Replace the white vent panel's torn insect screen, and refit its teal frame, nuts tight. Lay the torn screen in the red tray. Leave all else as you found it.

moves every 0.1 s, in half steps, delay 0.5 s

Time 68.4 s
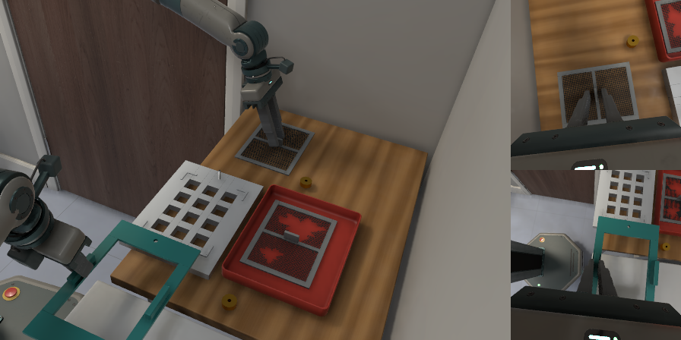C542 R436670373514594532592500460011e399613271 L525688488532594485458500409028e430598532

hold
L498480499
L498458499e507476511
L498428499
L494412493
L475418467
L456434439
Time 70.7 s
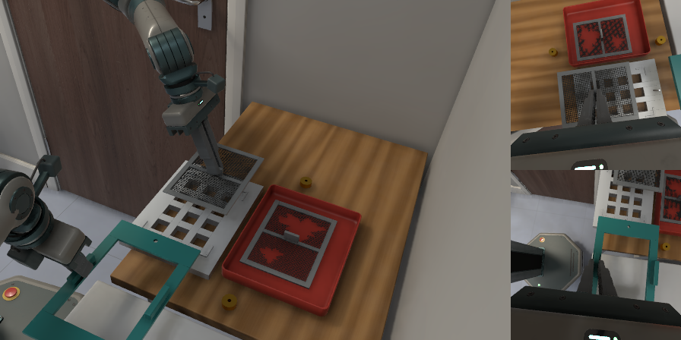C542 R436670373514594532592500460011e400613271 L486670433533593486460500408005e431613519

hold
hold
hold
hold
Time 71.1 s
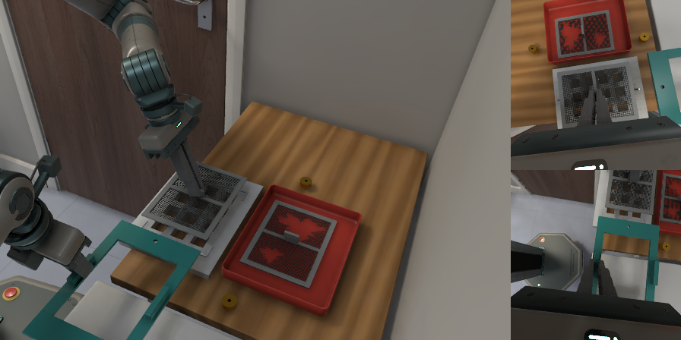C542 R436670372514594532592500460011e400613271 L480675424533594486460500408005e431618514

hold
L496504499
L496512499
L496524499
L498530499
L498532499
L498528499
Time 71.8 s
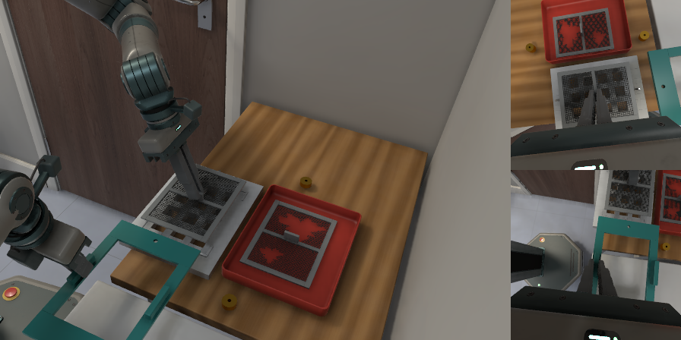C542 R436670373514594532592500460011e400613271 L480676424533594486460500408005e431618514

L498520499
L498512500
L498506500
hold
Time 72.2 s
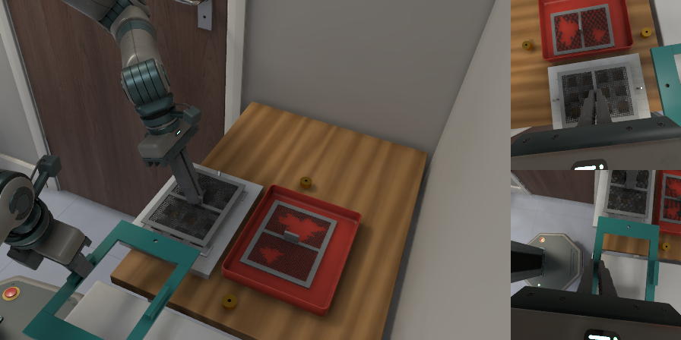C542 R436670373514594532592500460011e400613271 L479680424532594486460500408005e429620513

hold
L498500500500500500529
hold
hold
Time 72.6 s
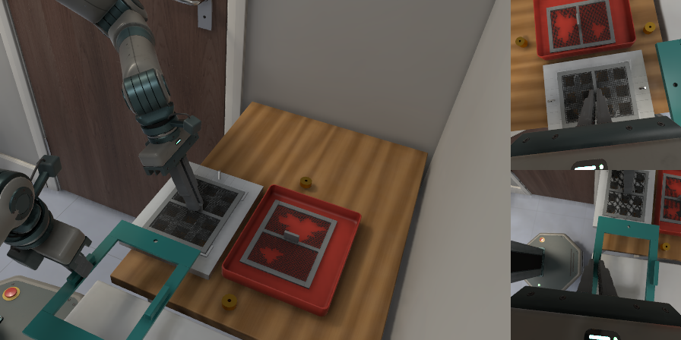C542 R436670373514594532592500460011e400613271 L479684424533594486460500408005e428621513

hold
L498494499
L498478499
R499498502 L500458500500498500500
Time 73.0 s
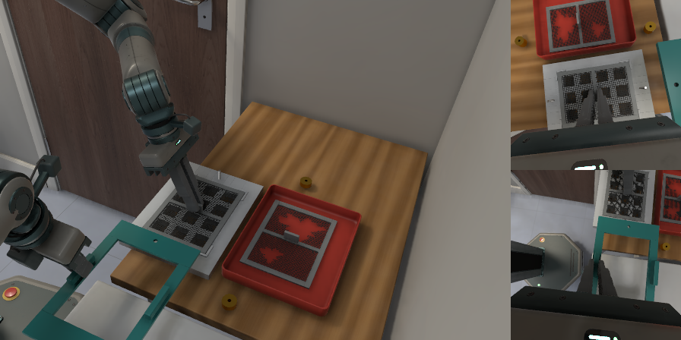C542 R436670372514594532592500460011e400613271 L479684424532594486460500408034e428621513

R507498519 L512436505497488503500
R516498539 L528426511494474508503
R530498569 L551442522486444516500
R540498591 L572466533479414524504
R546498606 L587490540476392527500
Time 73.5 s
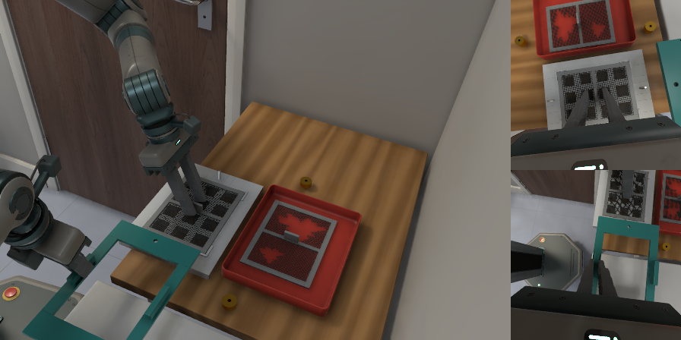C542 R436670373514594532592500460011e400613271 L479682424532594486460500408034e429620513

R547498612 L596498544476384527503e521522453
R547496612 L598500543478382526500
R547496610501500496500 L598500545482382525500
R547496610 L596500544486382524500
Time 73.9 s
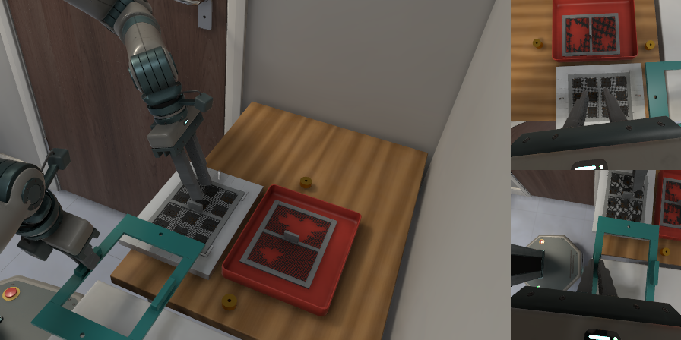C542 R440670381513594532592501460011e407616281 L486672427530595488482493402039e432619512

R545498610 L598500543489380521503
R545498610 L598500543493380520500
R544500606 L598502543495380520500
R537508590 L596502544499380519500e569476414
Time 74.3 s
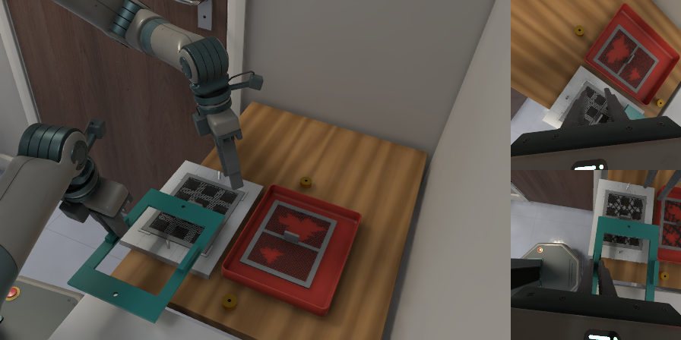C542 R449671400513594532592501460011e418618300 L503671434520598491551482416042e436623503

R530518569 L591504541502382516500e572464418
R516522539 L577514534505400513500
R506518517 L560524526506424509500
R499510502 L537528517505454503500
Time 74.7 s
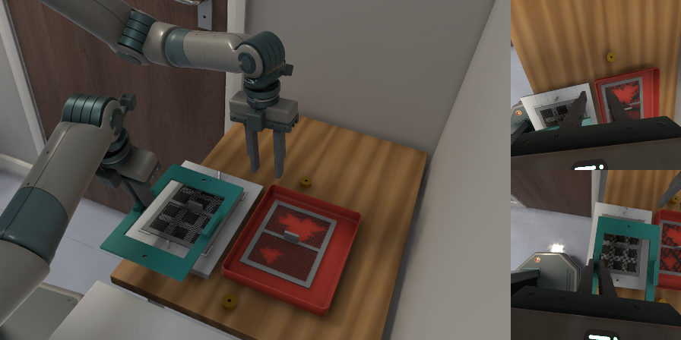C542 R457671420514594532592500460011e425618320 L521672442510599495596489474045e445624488

L519524510
L505516505
R498498499
hold
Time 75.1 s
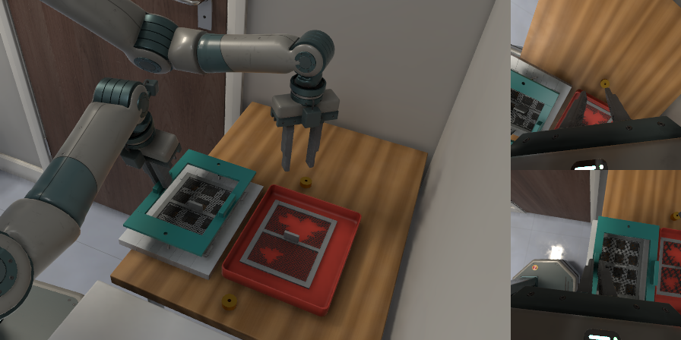C542 R462674432514594532592500460011e426618329 L536674449500600498592501540045e456618475

hold
hold
hold
hold
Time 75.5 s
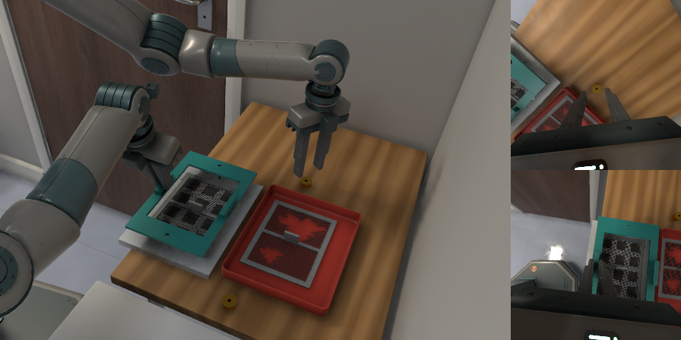C542 R462675432514593533592500460011e426618329 L540679451499600499585501553045e458617473

hold
L498496499
hold
hold
hold
L498496499
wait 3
R496498501
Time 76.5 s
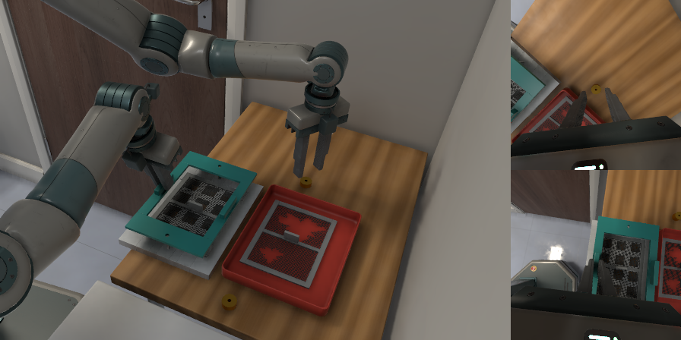C542 R462675432514593533592500460011e426618329 L540679451500600500585500553045e458617473

R496502501
R496506501
R498510499
R500510498
R500510498
R500510498
R498512499
R498512499
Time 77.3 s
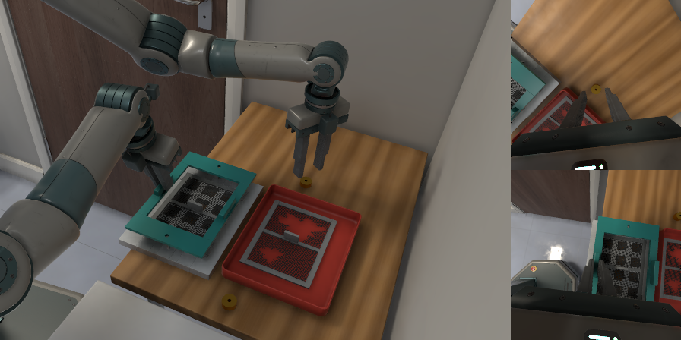C542 R462677432514593533592500460011e425619330 L540679451500600500585500553045e458617473

R498512499
R498512499
R498512499
R498510499
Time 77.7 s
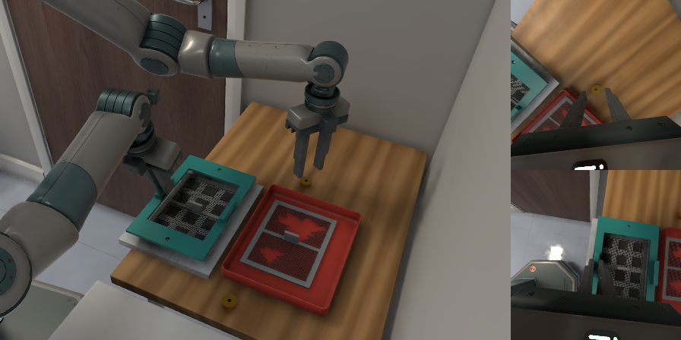C542 R462679432514593533592500460011e425620330 L540679451500600500585500553045e458617473

R498506499
hold
hold
hold
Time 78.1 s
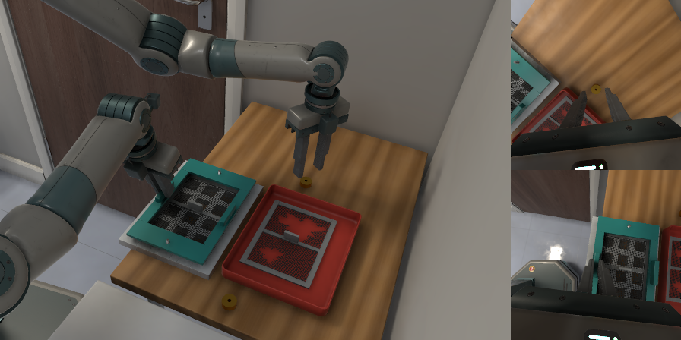C542 R462682432514593533592500460011e424621330 L540679451500600500585500553045e458617473

R498498500500500500523
hold
hold
hold
R498496499
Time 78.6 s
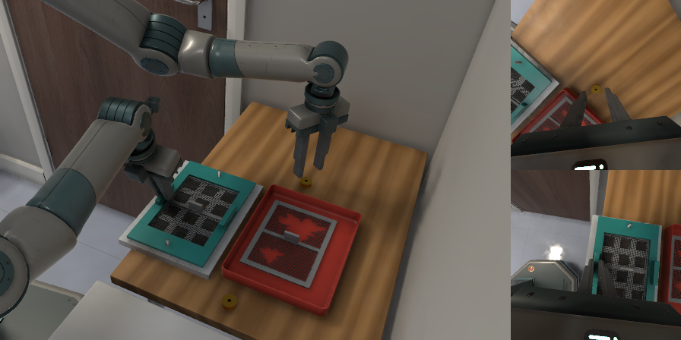C542 R462683432514594532592500460011e424621330 L540679451500600500585500553045e458617473

R498480499
R499462496500498500500
R506440482497486497500
R518432464492470492504
R537446435481440484500
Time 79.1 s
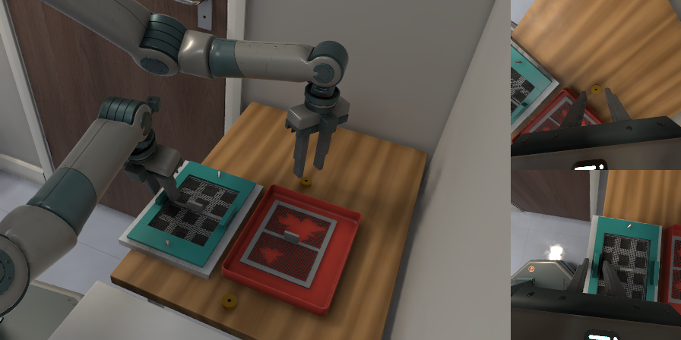C542 R462683432514594532592500460034e424621331 L540679451500600500585500553045e458617473

R553472408474412480506
R562492387470392479500
R567498382470384481503
R567500382471384483500e542404454
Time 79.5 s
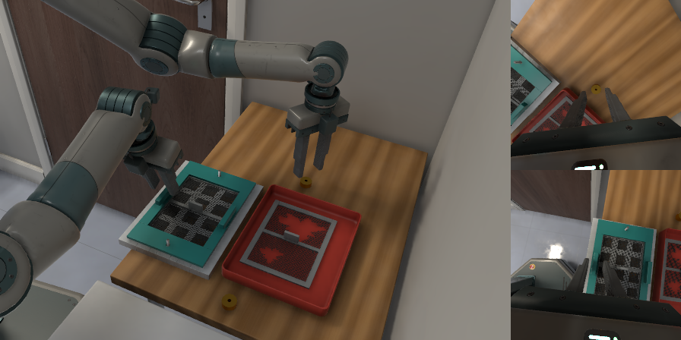C542 R464674430514594532594497467034e428616328 L540679451500600500585500553045e458617473

R564498387474388486500e534412464
R562500389475392490500e530414474
R560500394478394493500
R560500394478394495500
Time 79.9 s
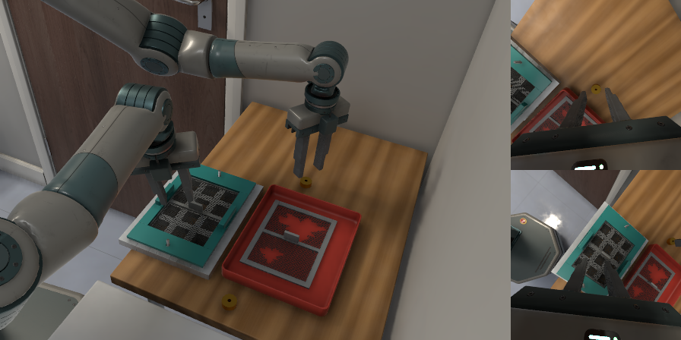C542 R474672412510597523595484527043e437600318 L540679451500600500585500553045e458617473

R558500394481394497503
R555504399481398499500
R548516413484410502500
R536526433488430503500
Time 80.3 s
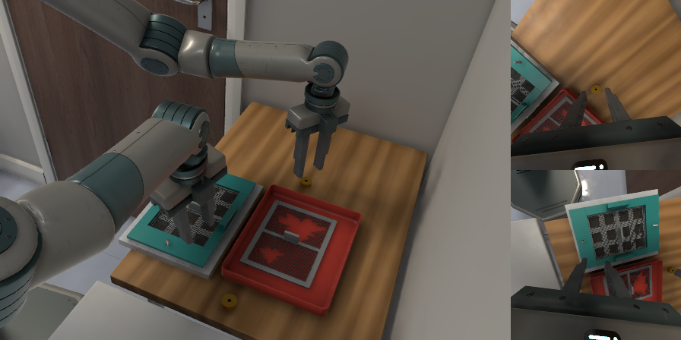C542 R485672393505599512555487582043e443585312 L540679451500600500585500553045e458617473

R522530457492458502500
R509528477496480499500
hold
hold
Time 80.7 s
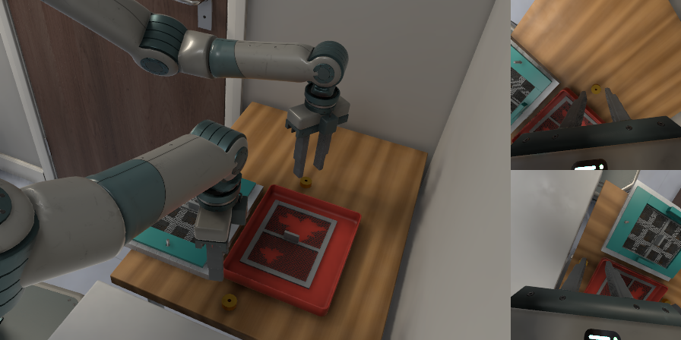C542 R496674375501600503497497600046e444579310 L540679451500600500585500553045e458617473

R498500499
hold
hold
R498510499500500500495 L498508500500500500495
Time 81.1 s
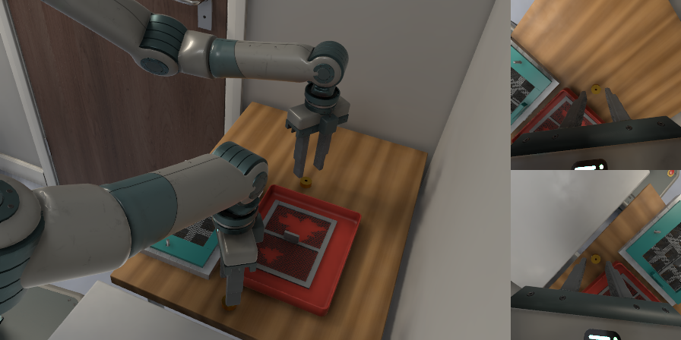C542 R499679370500600500478500598046e444580312 L540679451500600500585500553045e458617473

R496524499500500500494 L498522500
R496542501 L498540500
R496552501 L498550500
R498548500 L498546500
R498534499 L496534499
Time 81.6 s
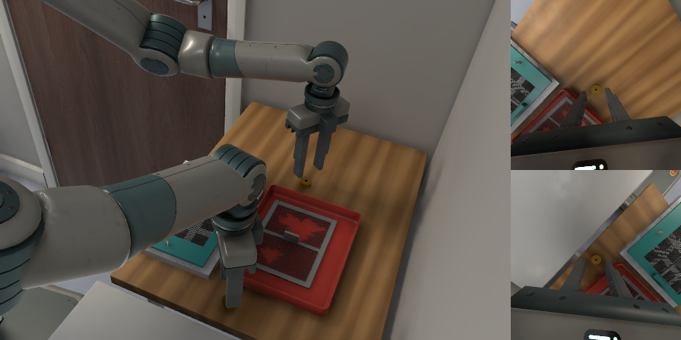C542 R499679370500600500478500598046e444581312 L540679451500600500585500553045e458617473

R498516499 L496516499
hold
L498498499
R498498499502500500477 L498498499502500500477
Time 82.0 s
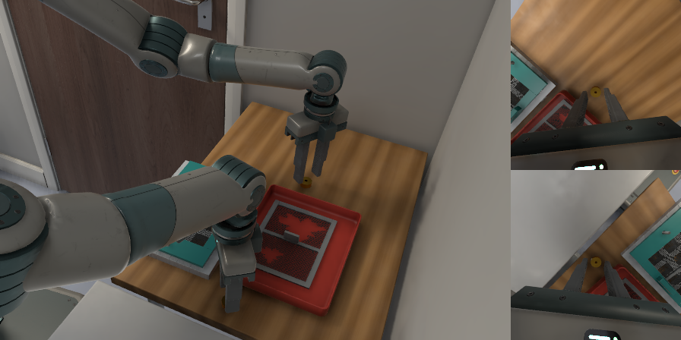C542 R499687370500600500478500598040e443586315 L540686452499600500585501553040e457618471

hold
hold
hold
hold
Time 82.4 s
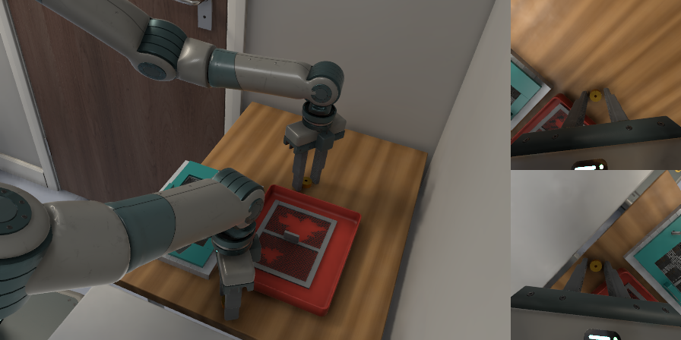C542 R499690370500600500478500598040e442588316 L540690451500600500585500553040e457619471

hold
R498478499500500498490 L498478499
R496456501 L496458499
R491428506 L492432500
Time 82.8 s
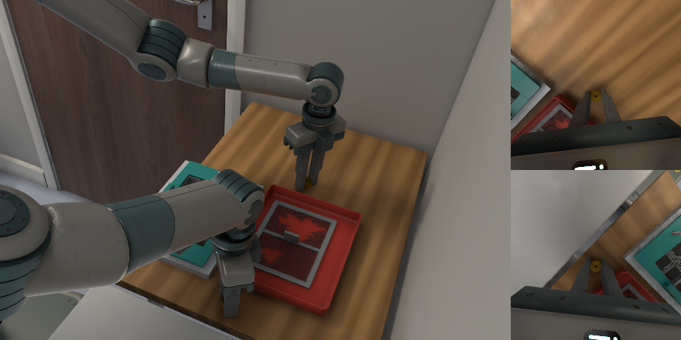C542 R499690370500600500478499598025e442588316 L540690451500600500585500553025e457619470

R483414513500496502500 L479418499
R471426524500482502500 L448424499498504500500e478512537
R459450533500468502500 L415444497498506500500e456530546
R447476544500458500500 L390470497500508502500e437544551
R441486550500454500500 L379486496500510502500
R438494555500454500500 L375494495500510502500
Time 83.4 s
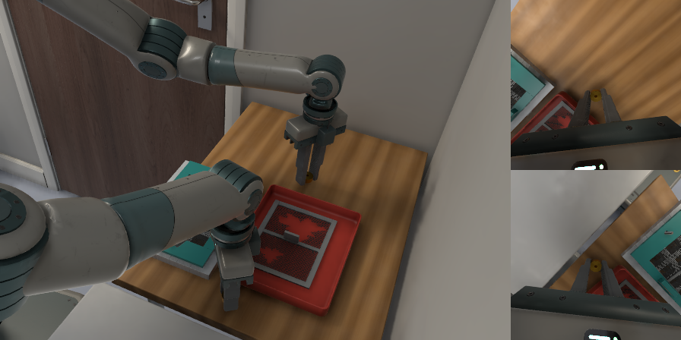C542 R498682371501600500478500598025e444581312 L540683451500600501585500552025e456619473

R436496556500454500500 L373496495499510502500
R436496556500454500500 L373496495499510504500
R434496556500454502500 L375498497499510504500
R436496556500454502500 L392510497500508502500e434528531
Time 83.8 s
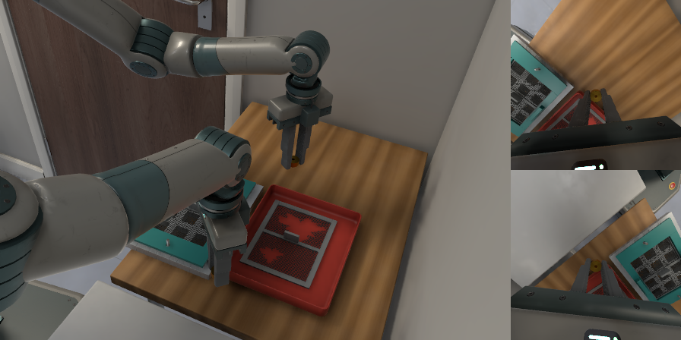C542 R491674377501600500460500592025e445577311 L526674451501600500587499549025e445626482

R438498555500454500500 L415522497500506502500e443522527
R446508549500460500500 L446526497
R458518538500468500500 L473522499
R473524523500482502500 L489514499
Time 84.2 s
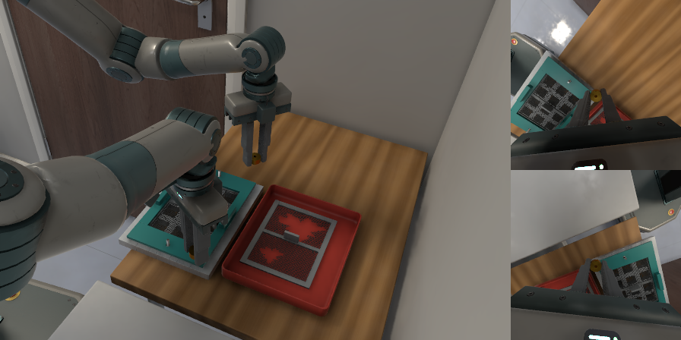C542 R480674387501600500436500576025e446577315 L504673450501600500590499544025e431634489

R486522510
R494514501500498500500
hold
L498496499
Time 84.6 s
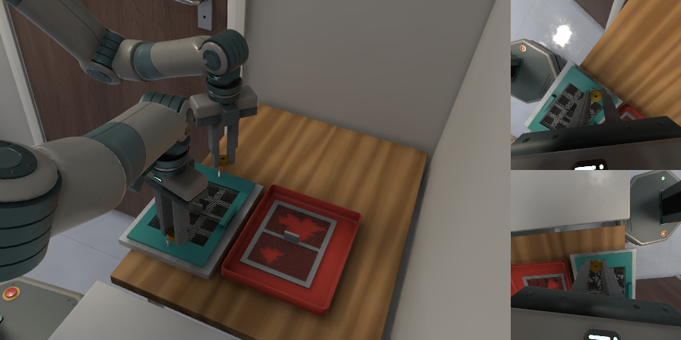C542 R470674397500600500418500557025e447578321 L491676450500600500591500541025e422637493

hold
hold
hold
hold
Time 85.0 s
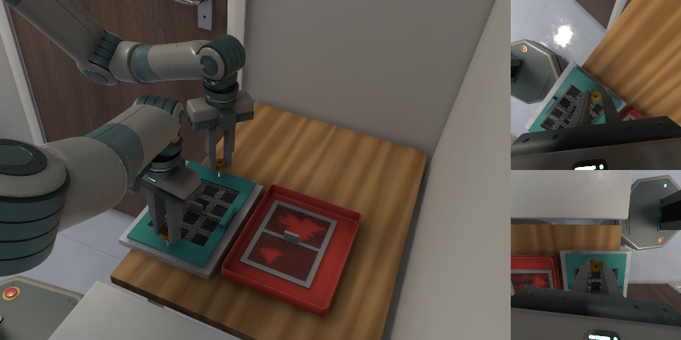C542 R468678399500600500415500552025e446580322 L490678450500600500591500541025e422638493

hold
R498498499 L500498498
R497500497
R497502497 L500502498
R497506497 L500506498
R497508497 L498510499
R498510499 L498510499
R498512499 L498512499
